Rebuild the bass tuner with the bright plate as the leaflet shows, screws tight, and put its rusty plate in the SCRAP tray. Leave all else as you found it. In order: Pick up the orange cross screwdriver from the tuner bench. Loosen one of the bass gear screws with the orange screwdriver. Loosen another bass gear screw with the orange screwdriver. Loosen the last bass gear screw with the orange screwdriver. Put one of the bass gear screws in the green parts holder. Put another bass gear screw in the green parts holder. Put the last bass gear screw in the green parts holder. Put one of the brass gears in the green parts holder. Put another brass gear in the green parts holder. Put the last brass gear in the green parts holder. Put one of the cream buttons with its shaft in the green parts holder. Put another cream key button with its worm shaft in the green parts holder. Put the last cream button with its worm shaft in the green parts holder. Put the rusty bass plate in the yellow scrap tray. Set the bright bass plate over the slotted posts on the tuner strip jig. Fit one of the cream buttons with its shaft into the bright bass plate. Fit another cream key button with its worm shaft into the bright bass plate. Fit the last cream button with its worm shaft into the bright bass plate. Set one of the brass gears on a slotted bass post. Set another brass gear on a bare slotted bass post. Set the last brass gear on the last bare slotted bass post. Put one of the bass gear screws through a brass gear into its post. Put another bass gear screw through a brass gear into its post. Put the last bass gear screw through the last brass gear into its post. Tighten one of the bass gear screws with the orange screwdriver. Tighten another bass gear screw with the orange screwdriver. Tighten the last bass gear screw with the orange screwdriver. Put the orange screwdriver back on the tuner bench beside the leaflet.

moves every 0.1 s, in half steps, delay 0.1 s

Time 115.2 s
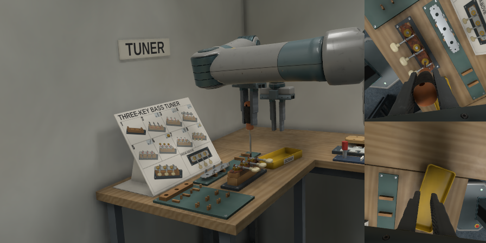C510 R591586643500600500581500441022e673514665 L555568593500600500455500589033e519512517

L500496497500650497500e501494502
L502500496500652500500
L502496496500652500500
L502498496501652502500
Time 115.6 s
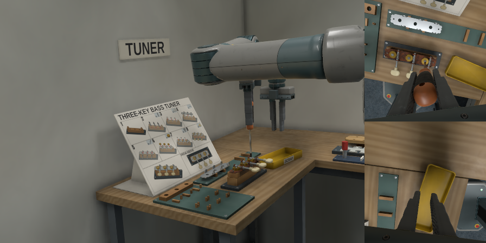C510 R591586643500600500581500441022e673512665 L555567593501600500536500593033e519509516

L502498496500652500500
L500496497500652500500e502492503
L500496497500652500500
L500496497500652500500
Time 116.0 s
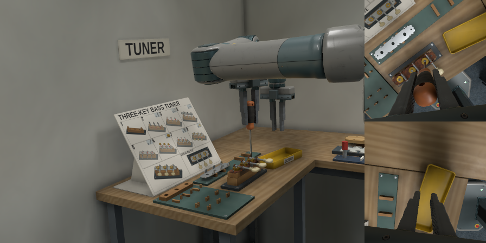C510 R591586643500600500581500441022e673512665 L555568593500600499594500534033e519509517

L502496496500652500500
L502498496500652500500e502494503
L501498494501652502500
L501498494501652502500
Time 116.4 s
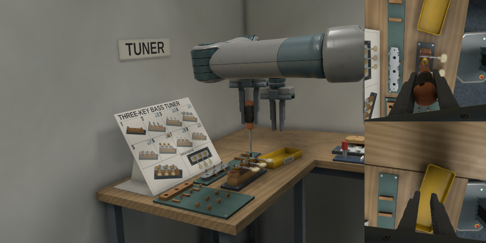C510 R591586643500600500581500441022e673513665 L555567593500600499588500452033e519508517

L499498496500652500500
L500498497500652500500
L500498497500652500500
L500498497502652499500e498498497
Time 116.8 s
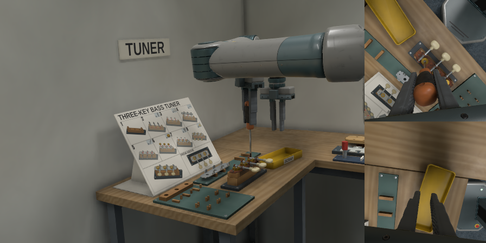C510 R591586643500600500581500441022e673512665 L555567593499600500522500402033e519507517

L500498497500650500500
L500498497500638500500
L500498497500620500500
L500504497500580500500
